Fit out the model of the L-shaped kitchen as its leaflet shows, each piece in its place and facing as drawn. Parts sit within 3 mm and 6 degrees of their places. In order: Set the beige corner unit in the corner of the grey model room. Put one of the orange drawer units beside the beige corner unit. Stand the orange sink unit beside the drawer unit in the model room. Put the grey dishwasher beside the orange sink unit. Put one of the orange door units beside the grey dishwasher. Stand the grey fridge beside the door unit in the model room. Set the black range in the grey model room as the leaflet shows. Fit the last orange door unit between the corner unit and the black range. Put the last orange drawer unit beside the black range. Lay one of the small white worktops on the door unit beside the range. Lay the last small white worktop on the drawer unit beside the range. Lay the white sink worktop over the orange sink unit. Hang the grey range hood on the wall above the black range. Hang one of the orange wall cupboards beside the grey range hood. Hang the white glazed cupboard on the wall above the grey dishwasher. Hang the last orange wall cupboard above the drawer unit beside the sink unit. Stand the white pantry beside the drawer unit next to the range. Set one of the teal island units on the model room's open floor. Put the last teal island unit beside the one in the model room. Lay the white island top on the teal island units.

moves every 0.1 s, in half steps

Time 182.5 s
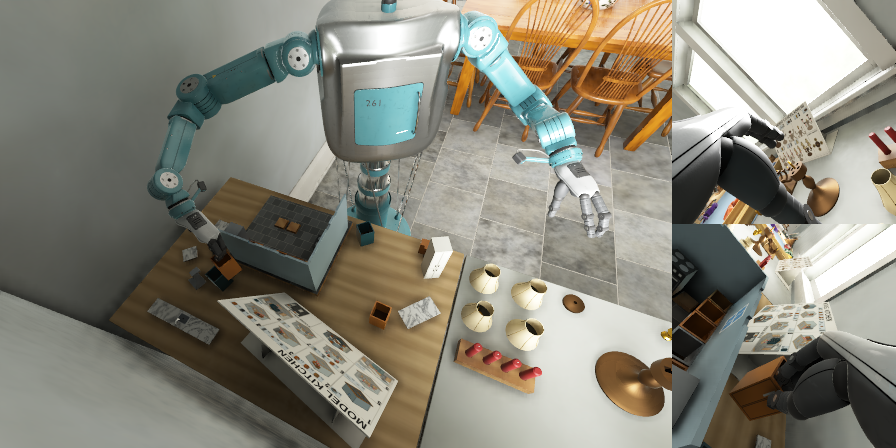C556 R405677350499597474577485438000t516541624i524555625m507553626e395618443 L628654351510585449483552584096t515512623i521394624m504394625e642652461

R507408507500486500500
R516396518500482500500
R541410544499478501500
R569438569499476501500e494358537
R587468583501476501500t502513496m498491496e503386545
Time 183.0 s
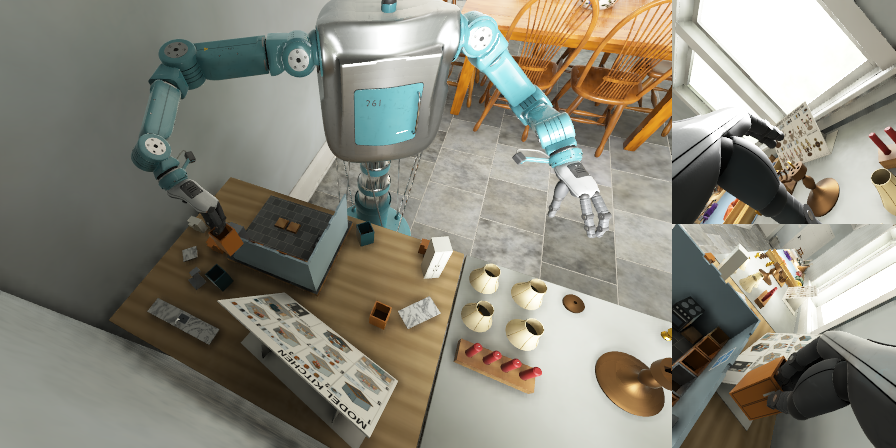C556 R414655359502596474587485453000t516541624i524555625m507553626e393595449 L628654351510585449483552584096t515512623i521394624m504394625e642653461

R588492590500478500500e504434549
R592518586501478499500e503466540
R594538573501478499500e501484521
R588566545500484500500
R575592518500490500500
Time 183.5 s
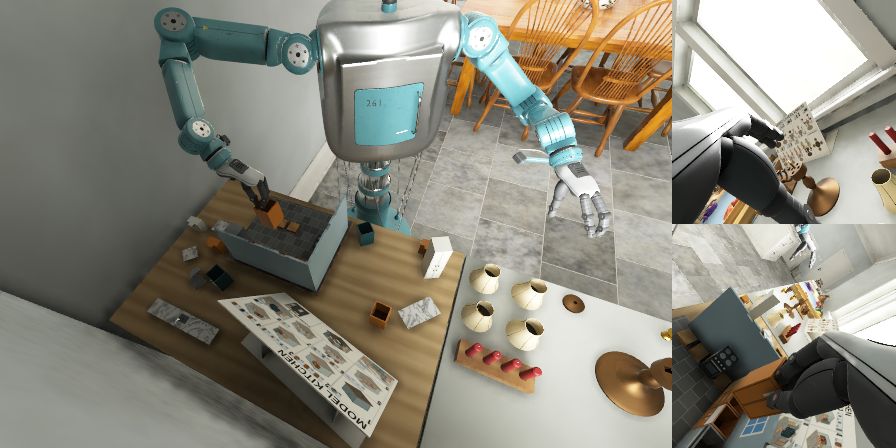C556 R439661378506597475594486469000t516541625i524555625m505552626e393586456 L629654352510585449483552584096t515512623i521394624m504394625e642653461

R561610493t502514495m500493497
R547616476
R538618470
R531618472
R520610483
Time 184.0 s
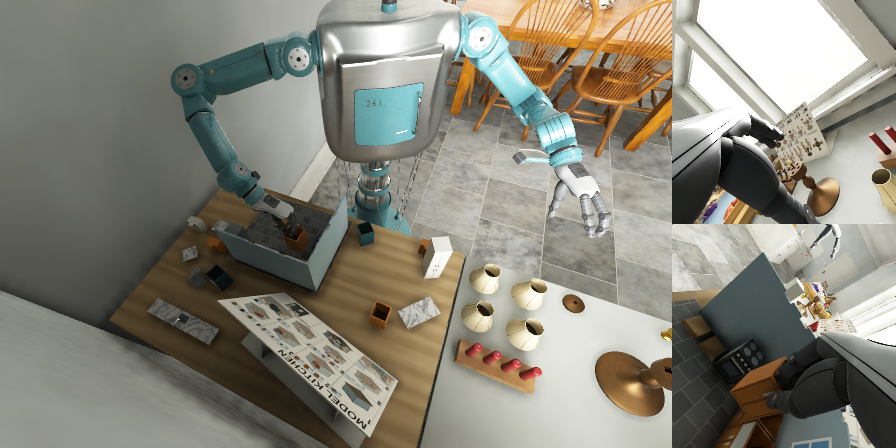C556 R451692373507597475595486471000t516541625i524555625m506553626e394617445 L629654351510585449483552584096t515512623i521394624m504394625e642652461

R508594494
R500554500
R499518501
hold
R500500500
hold
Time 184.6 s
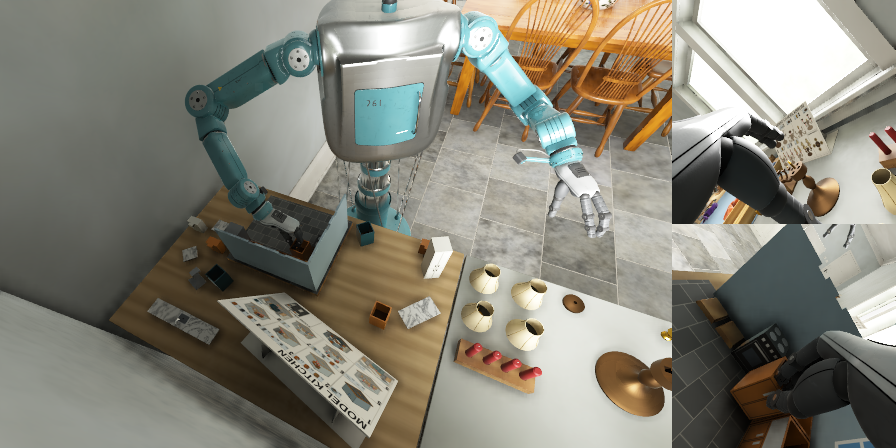C556 R452705372507597475595486471000t516541625i524555625m506553626e397627444 L629654351510585449483552584096t515512623i521394624m504394625e643652461

R500498494499496504500t501514495m500492496
R501498490500492508500
R499498487500494508500
R497500489500498503500
R504500490
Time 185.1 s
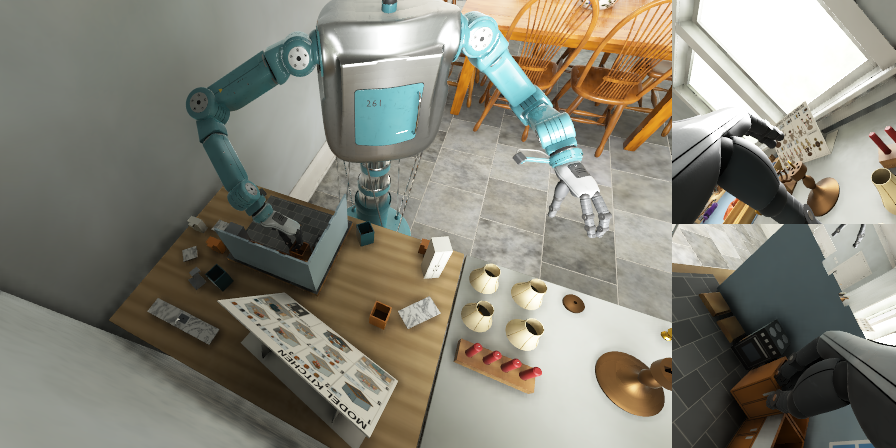C556 R452705370503597475596490475000t516541625i524555625m507553626e398628442 L629654351510585449483552584096t515512623i521394624m504394625e642653461

R516500490
R530502487
R540502483
R551502477
R554502477
